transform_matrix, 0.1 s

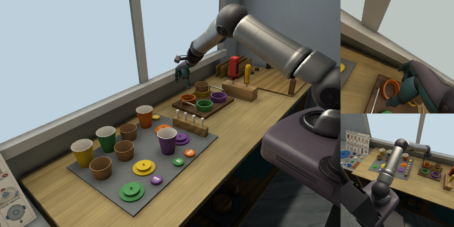R 787 -6 145, 1 -1 -100, 100 4 1, 60, tips 15 -4 124, 15 98 125, 6 44 74, -10 40 66, -22 39 59. Base. Camera -215 655 645, 76 -43 -49, -52 -85 -5
matrix: -0.045 0.999 0.010 0.787 0.999 0.045 -0.008 -0.006 -0.009 0.010 -1.000 0.145; gripper: 0.060; thumb: 0.015 -0.004 0.124; index: 0.015 0.098 0.125; middle: 0.006 0.044 0.074; ring: -0.010 0.040 0.066; little: -0.022 0.039 0.059
base: 0.000 0.000 0.000

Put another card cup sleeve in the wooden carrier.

matrix: -0.114 0.993 0.005 0.770 0.993 0.114 -0.009 0.059 -0.009 0.004 -1.000 0.146; thumb: 0.015 -0.005 0.124; little: -0.022 0.040 0.059
